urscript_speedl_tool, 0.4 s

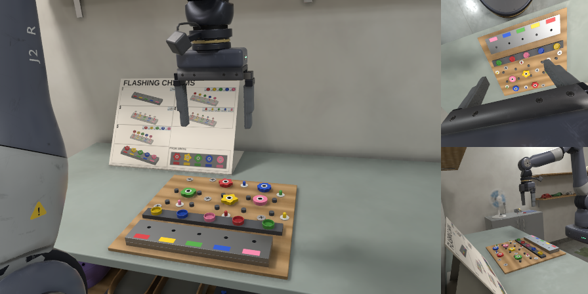R -16 155 537, 0 100 0, -97 0 26, 107. Base. Camera 417, -2 36 93, 100 5 0

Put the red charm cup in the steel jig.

speedl(in_tool([-0.045, -0.024, 0.126, 0.00, 0.00, 0.00]), a=5)
rq_move(142)
set_base([0.000, 0.000, 0.000])
